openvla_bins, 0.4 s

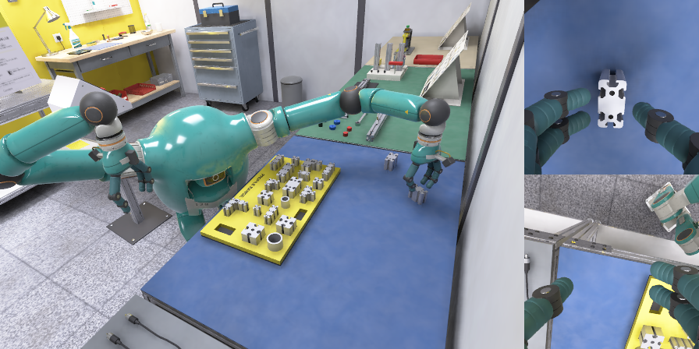R -318 56 791, 11 83 55, 26 -56 79, 67, tips 0 -43 146, 12 41 147, -12 41 147. L 480 31 955, 11 83 55, -92 30 -27, 36, tips 0 27 145, 12 -26 147, -12 -26 146. Base. Camera 655, -11 -83 -55

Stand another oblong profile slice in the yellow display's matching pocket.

128 128 128 128 128 128 137 128 128 128 128 128 128 128 128 128 129 138 136 128 127 127 73 128 128 128 128 128 128 128 128 128 128 128 128
